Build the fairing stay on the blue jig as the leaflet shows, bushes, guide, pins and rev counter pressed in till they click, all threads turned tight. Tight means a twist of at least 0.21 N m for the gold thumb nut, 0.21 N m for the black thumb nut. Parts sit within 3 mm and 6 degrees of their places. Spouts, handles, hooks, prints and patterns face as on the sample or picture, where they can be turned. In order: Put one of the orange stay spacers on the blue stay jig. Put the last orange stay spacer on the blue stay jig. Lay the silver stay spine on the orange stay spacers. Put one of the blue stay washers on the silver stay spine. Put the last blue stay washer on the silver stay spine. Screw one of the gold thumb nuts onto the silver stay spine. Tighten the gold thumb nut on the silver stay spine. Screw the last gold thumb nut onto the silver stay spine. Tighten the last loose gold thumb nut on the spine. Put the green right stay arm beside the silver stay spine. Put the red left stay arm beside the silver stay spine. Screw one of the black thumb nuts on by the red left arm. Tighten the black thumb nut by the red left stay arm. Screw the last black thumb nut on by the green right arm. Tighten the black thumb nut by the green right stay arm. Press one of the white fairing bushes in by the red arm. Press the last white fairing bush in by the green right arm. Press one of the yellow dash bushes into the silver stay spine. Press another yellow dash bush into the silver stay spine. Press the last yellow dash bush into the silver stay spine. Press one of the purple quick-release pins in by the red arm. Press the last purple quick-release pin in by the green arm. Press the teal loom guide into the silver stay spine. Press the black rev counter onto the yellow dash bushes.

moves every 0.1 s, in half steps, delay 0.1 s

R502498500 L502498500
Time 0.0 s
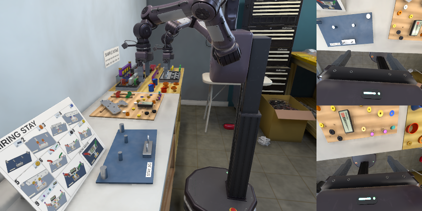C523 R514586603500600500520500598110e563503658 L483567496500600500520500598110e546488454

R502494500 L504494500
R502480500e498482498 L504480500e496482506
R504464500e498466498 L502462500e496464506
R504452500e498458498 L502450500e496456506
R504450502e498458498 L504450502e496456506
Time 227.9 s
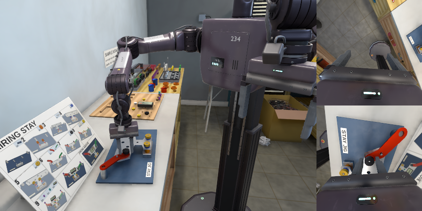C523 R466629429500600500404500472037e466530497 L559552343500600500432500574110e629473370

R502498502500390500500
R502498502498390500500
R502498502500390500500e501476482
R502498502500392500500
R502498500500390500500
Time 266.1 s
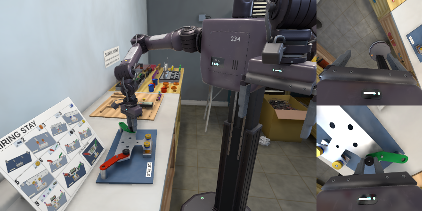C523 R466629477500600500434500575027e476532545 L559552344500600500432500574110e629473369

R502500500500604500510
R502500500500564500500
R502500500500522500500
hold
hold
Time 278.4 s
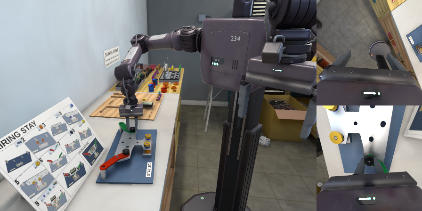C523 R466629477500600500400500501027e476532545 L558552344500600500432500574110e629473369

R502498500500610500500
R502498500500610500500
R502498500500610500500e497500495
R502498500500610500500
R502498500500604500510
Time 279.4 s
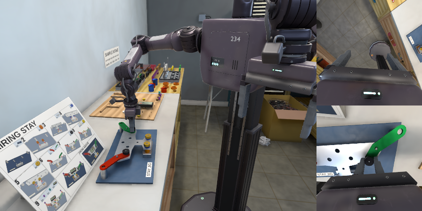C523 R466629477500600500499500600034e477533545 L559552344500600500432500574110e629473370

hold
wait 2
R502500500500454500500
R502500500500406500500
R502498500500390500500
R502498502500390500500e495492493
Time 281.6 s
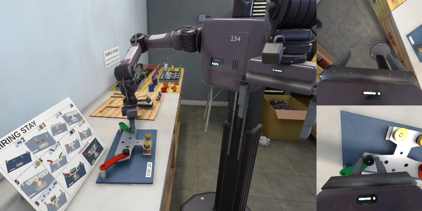C523 R466629477500600501534500406037e476531544 L559552344500600500432500574110e629473369

R502498500500390500500
R502498502500390500500
R502498502500390500500e496492497
R502498500498390500500
R502498498498390500500
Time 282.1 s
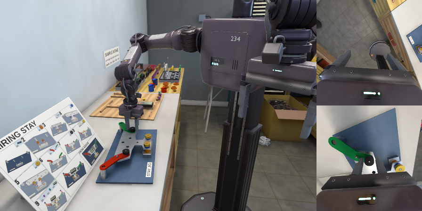C523 R466629477500600501598500482037e476530544 L559552344500600500432500574110e629473369

R504500501500390500500
R502498502502396500463
R502498502500428500500
R502500500500466500500
R502500500500494500500
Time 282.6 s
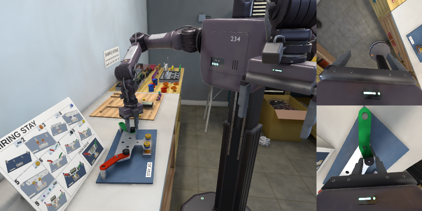C523 R466629477500600500573500568037e476530544 L558552343500600500432500574110e629473369

R502498500500516500500
R502498500500552500500
R502498500500584500500
R502498500500598500500e497498495
R502498500500602500500
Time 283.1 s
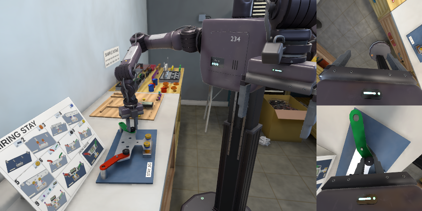C523 R466629477500600500591500541027e476530544 L558552344500600500432500574110e629473369

R502498500500602500500
R502498500500600500500
R502498500500600500500
R502498500500600500500
R502498500500602500500
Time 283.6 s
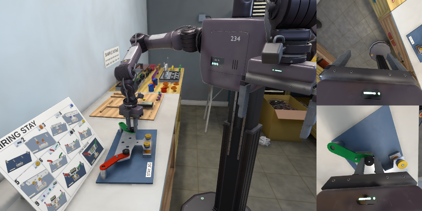C523 R466629477500600500586500449027e476531544 L558552344500600500432500574110e629473369

R502500500500602500500
R502500500502602500500e495498495
R502500500502600500500
R502500500502600500500
R502500500502600500500
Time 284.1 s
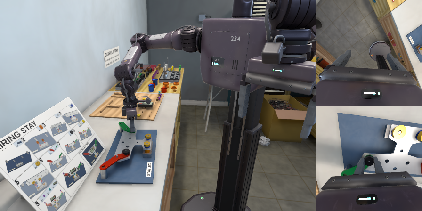C523 R466629477500600500508500400027e476531544 L559552344500600500432500574110e629473369

R502500500502602500500
R502500500502602500500
R502500500502602500500
R502500500500600500500
R502500500500600500500e496498491
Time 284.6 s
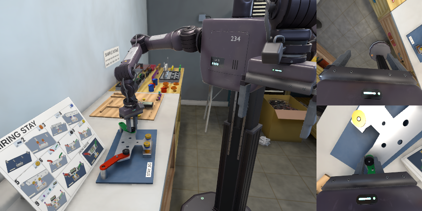C523 R466629477500600500423500437027e476532545 L559552344500600500432500574110e629473369

R502500500500600500500
R502500500500602500500
R502500500500600500500
R502500500500588500500
R502500500500576500500
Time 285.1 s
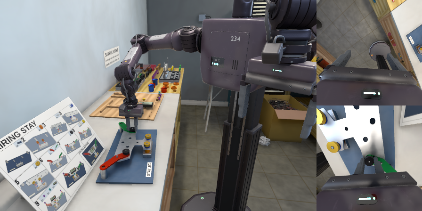C523 R466629477500600500403500526027e476532545 L559552344500600500432500574110e629473369

R502500500500564500500
R502500500500556500500
R502500500500548500500
R502500500500538500500
R502500500500524500500
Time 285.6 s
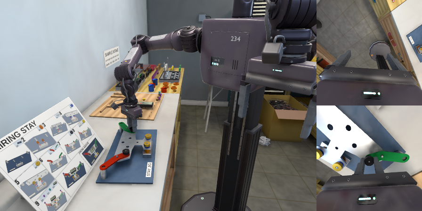C523 R466629477500600500433500574027e477533545 L559552344500600500432500574110e629473369

hold
hold
R502500500500504500512
hold
hold
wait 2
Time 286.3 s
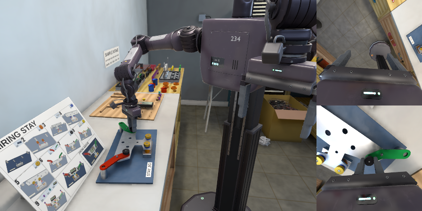C523 R466629477500600500440500580032e477533545 L559552344500600500432500574110e629473369

hold
R502496500
R502482500
R501466504500500500495
R499452526500502500500
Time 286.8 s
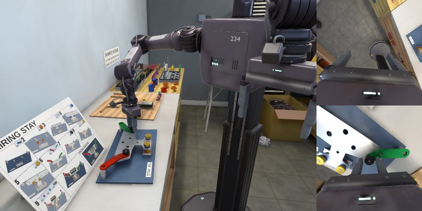C523 R466627477500600500441500581039e477533545 L558552343500600500432500574110e629473369

R499448551500504500500
R496468579500506500500
R494494599500506500500
R493506606500506500500
R493506606500508500500
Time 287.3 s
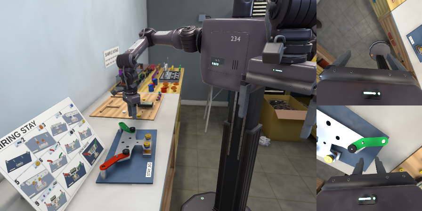C523 R465620496500600500445500583034e487525559 L559552344500600500432500574110e629473369

R493506604500508500500e561474547
R494506603500508500500
R494508603500508500500
R495508607502508500500
R493506606500508502500
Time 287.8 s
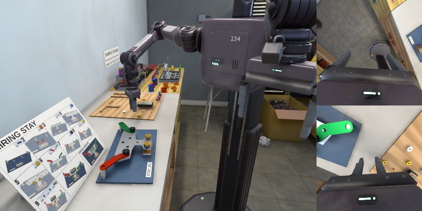C523 R462622525501600500451500587034e504516572 L558552344500600500432500574110e629473369

R493506604500508500500
R493506604500508500500
R493506604500508500500
R493506604502506500500e523496508
R495506605502506500500e515496505
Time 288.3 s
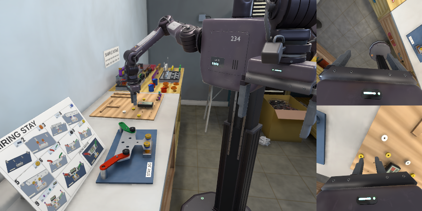C523 R460624554501600500458500591034e514510576 L558552344500600500432500574110e629473369

R496508603500508502500e506496501
R493510604500508502500e498500500
R492512602500508500500e490508498
R495516597502508500500
R495516582502506500500
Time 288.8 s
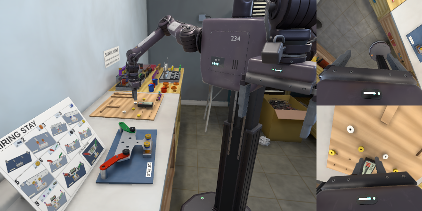C523 R458628583500600500464501593034e516510576 L558552344500600500432500574110e629473369

R496514568500504500500
R498510546500504502500
R501506527
R502500511
hold
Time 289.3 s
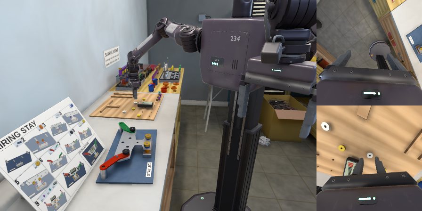C523 R456631597500600499467500595034e512513575 L558552344500600500432500574110e629473369

R502498500
hold
hold
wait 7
R504498499
hold
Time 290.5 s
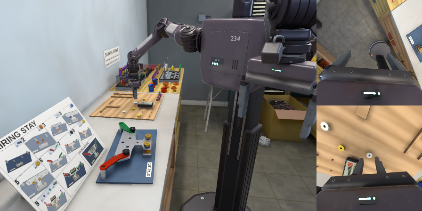C523 R456631597500600500467500595034e511513575 L558552344500600500432500574110e629473369

hold
hold
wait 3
R502514502
R500530502
R500538502
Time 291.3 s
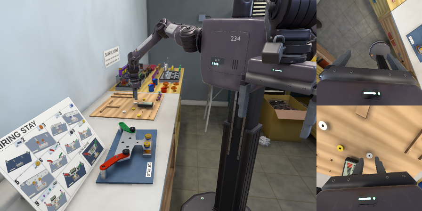C523 R457633597500600500467500595034e511514575 L559552344500600500432500574110e629473369

R500538500
R502530498
R504518499
R504506501
hold
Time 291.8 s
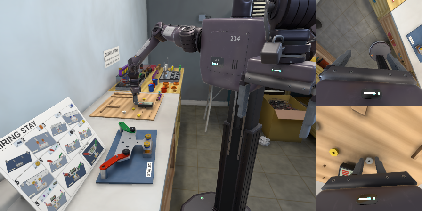C523 R456642597500600500467500595034e506518573 L558552344500600500432500574110e629473369

hold
R502498498500500500466
hold
hold
hold
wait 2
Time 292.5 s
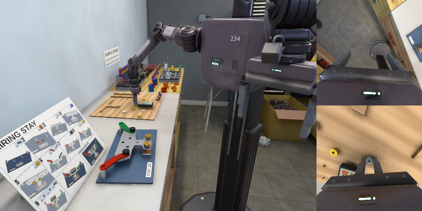C523 R456642597500600500467500595021e506518573 L558552344500600500432500574110e629473369

hold
hold
R502482500
R503462496
R503446472
R500440445500498500500
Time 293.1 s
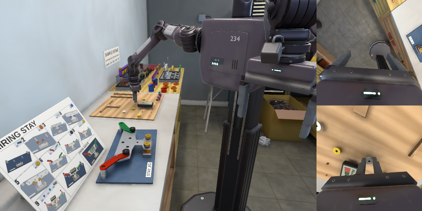C523 R456637596500600500468500595021e508516574 L558552344500600500432500574110e629473369

R499456416
R498480398500496498500
R496490389
R494492387500496500500e492512499
R496492389
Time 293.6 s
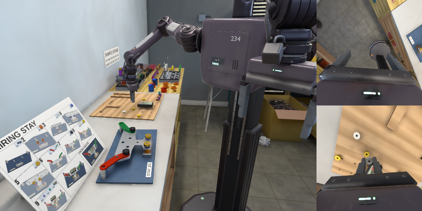C523 R455628571500600501465499594021e513511575 L558552343500600500432500573110e629473369

R498490390498496500500
R498490390498496500500
R498490390500496500500
R498490390500496500500
R496490389500496500500
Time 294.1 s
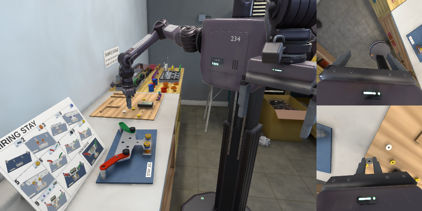C523 R453626540500600500461500592021e507515573 L558552344500600500432500574110e629473369

R496490389500496500500
R496490389498496500500
R498490390498496500500
R498490390500496500500
R498490390500496500500
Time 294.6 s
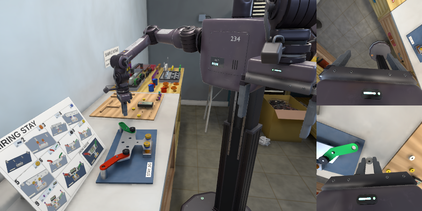C523 R451624510501600500458500591021e493522565 L558552344500600500432500574110e629473369

R496490389500496500500
R496490389500496502500
R498488390500496502500e445520421
R497488392e449520412
R496488389500496500500e454516406
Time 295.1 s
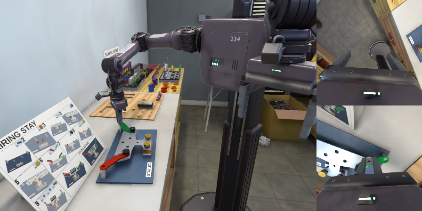C523 R450621479500600500455500589021e477530546 L558552344500600500432500574110e629473369

R499492392e459510399
R498490390500496500500e465496392
R498490390e471476389
R495490391500496502500e481474389
R495490391500496502500e491472382
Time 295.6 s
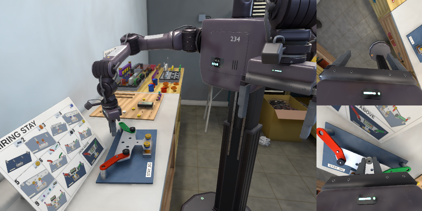C523 R448619449501600501452500588021e467529519 L558552343500600500432500574110e629473370

R497496392498496500500e501470380
R495500393498496500500e511486380
R496506396500496502500
R498514410500496502500
R499516427
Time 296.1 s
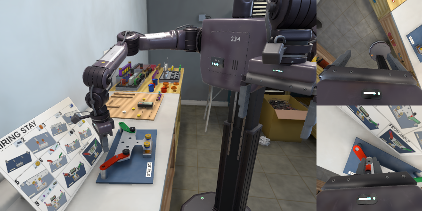C523 R447620419500600501449499586021e468525487 L559552343500600500432500574110e630473370

R499512451
R501506472
hold
hold
R501498504
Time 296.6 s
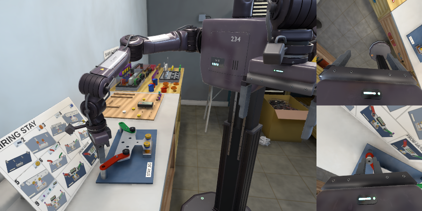C523 R446622409500600500448500585021e474528473 L559552343500600500432500574110e630473370

R502498502500498500500
hold
hold
hold
hold
R501498506
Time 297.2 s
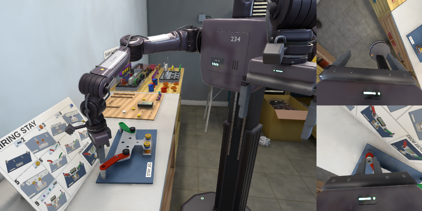C523 R446622408500600501447500585021e474528473 L559552343500600500432500574110e630473370

R501500508
hold
R501498504
hold
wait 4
R502506502
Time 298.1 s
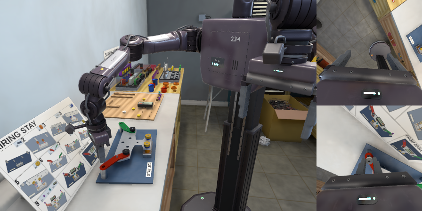C523 R446622409500600500447500585021e473528473 L559552343500600500432500574110e630473370

R504518503
R506524503
R506520503
R503516505
R501512504
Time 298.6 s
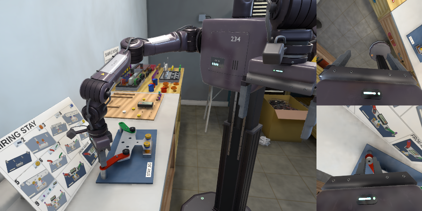C523 R447627409500600501447500585021e474530473 L559552343500600500432500574110e630473370

R502510502
R502510502498500502500
R501508504
hold
hold
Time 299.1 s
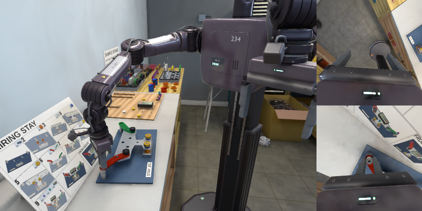C523 R446630409499600499447500585021e474532473 L559552343500600500432500574110e630473370

hold
R501510504
R501518504
R501524504
R501528504
R501530504
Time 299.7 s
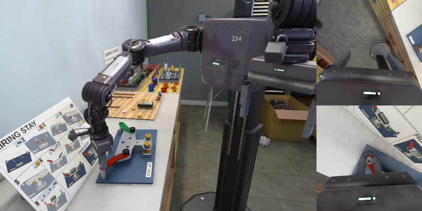C523 R447630409499600499447500585021e475533472 L559552344500600500432500574110e629473369

hold
R501532504
hold
hold
R501520504
R501508504
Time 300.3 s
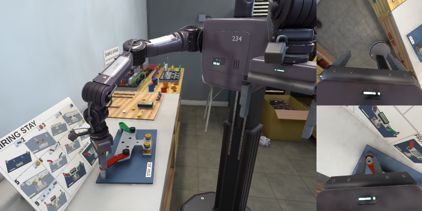C523 R447630409499600499448500585021e475533471 L559552344500600500432500574110e629473369

R501502504
R501498504
R501496504
hold
hold
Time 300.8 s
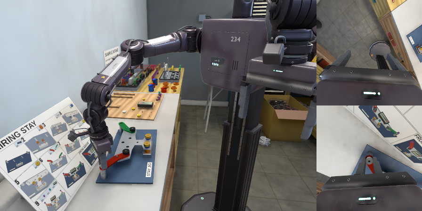C523 R447630409499600500447500585021e474532473 L559552343500600500432500573110e629473370

hold
R502496502500500500510
hold
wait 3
R501498504
R501490504
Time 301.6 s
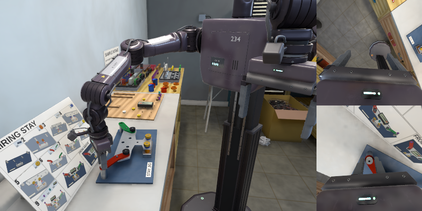C523 R446629409499600500447500585031e474532473 L559552343500600500432500574110e630473370

R503474505
R503458519500502498503
R502448547e478466545
R497456575500504500500e471456570
R498482599500506500500e470472588
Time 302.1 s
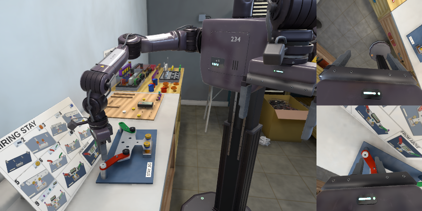C523 R446620415500600500448500586034e471527479 L559552343500600500432500574110e630473370

R498502611500506498500e477490595
R498508613500506498500
R498506611500506500500
R499506609500506500500
R499504609500506500500
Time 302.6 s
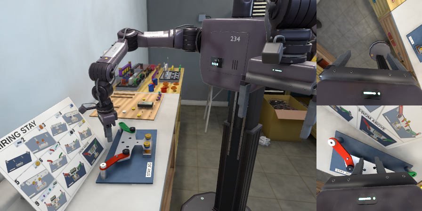C523 R445620445500600500453500589034e465523508 L558552343500600500432500574110e630473370

R498504611502506498500
R498506611502506498500
R499506609500506500500
R501506610500506500500
R499506609500506500500
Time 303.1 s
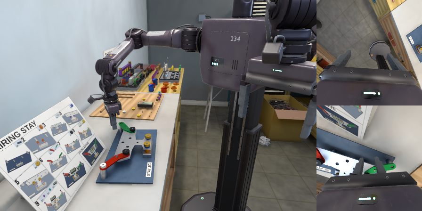C523 R444622475500600500459500591034e471524535 L558552344500600500432500574110e629473369

R499506609500506500500
R499504609500506500500
R499504609502506500500
R499504609502506500500
R499506609500506500500
